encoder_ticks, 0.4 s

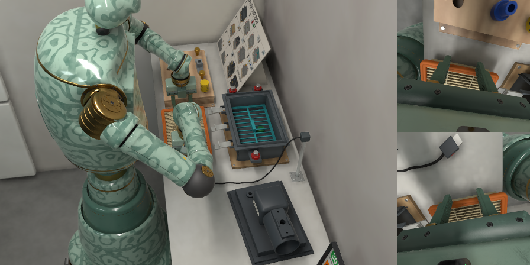R joints 61 25 -95 120 89 -111 41, 287 -63 65, 1 -3 -100, -100 -4 -1, 50. L joints 18 46 -47 134 85 -129 21, 276 216 67, 1 4 -100, 100 4 1, 50. Torso joints 363. Base. Camera 245 -1229 1397, 4 70 -72, 100 -7 -1
2748,2328,962,3417,3058,784,2517,50,2249,2576,1510,3572,3013,580,2283,50,363,0,0,2048

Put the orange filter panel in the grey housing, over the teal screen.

2842,2323,1004,3441,3183,767,2526,50,2392,2593,1495,3605,3217,511,2400,50,363,0,0,2048
